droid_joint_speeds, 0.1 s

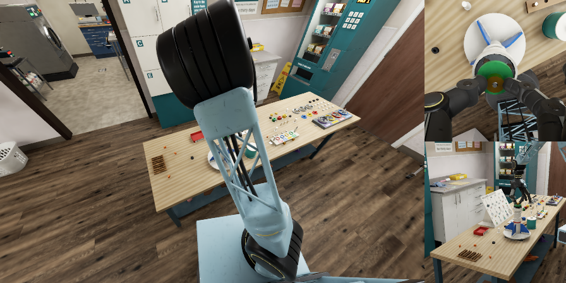R joints -49 27 -58 113 28 55 84, 626 26 290, -1 0 -100, -29 -96 0, 20, tips 0 -23 176, 30 100 174, 0 20 177, -30 96 176. Torso joints 505. Base. Camera 19 193 875, 67 -10 -74, -14 -99 0

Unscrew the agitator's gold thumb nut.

[0.30, -0.17, 0.42, -0.01, -0.28, -0.09, -1.47, 0.96, 0.000, 0.000, 0.000, 0.000, 0.000, 0.000, 0.000, 0.000, 0.000, 0.000, 0.000, 0.000, -0.001, 0.000, 0.000, 0.00]
